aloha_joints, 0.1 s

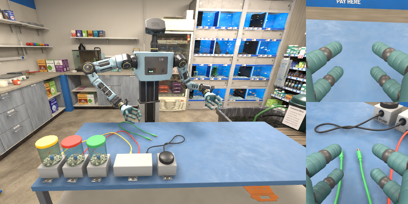R joints -33 82 -26 125 87 28 53, 386 -228 971, 80 51 -32, 54 -84 0, 36, tips 19 -26 131, 19 26 131, -19 26 131, -19 -26 131. L joints -26 28 13 125 42 -30 79, 497 307 1043, 93 -20 -32, -21 -98 0, 36, tips 19 26 131, 19 -26 131, -19 -26 131, -19 26 131. Torso joints 821. Base. Camera 1227 -385 1411, -89 29 -35, 30 95 1
[-0.461, 0.493, 0.226, 2.189, 0.726, -0.518, 1.384, 0.32, 0.019, 0.026, 0.131, 0.019, -0.026, 0.131, -0.019, -0.026, 0.131, -0.019, 0.026, 0.131, -0.581, 1.436, -0.462, 2.183, 1.525, 0.482, 0.930, 0.33, 0.019, -0.026, 0.131, 0.019, 0.026, 0.131, -0.019, 0.026, 0.131, -0.019, -0.026, 0.131, 0.821, 0.000, 0.000, 0.000]

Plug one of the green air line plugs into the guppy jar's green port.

[-0.460, 0.493, 0.225, 2.187, 0.727, -0.517, 1.383, 0.32, 0.019, 0.026, 0.131, 0.019, -0.026, 0.131, -0.019, -0.026, 0.131, -0.019, 0.026, 0.131, -0.297, 1.143, -0.482, 2.057, 1.508, 0.109, 0.856, 0.33, 0.019, -0.026, 0.131, 0.019, 0.026, 0.131, -0.019, 0.027, 0.131, -0.019, -0.026, 0.131, 0.821, 0.000, 0.000, 0.000]
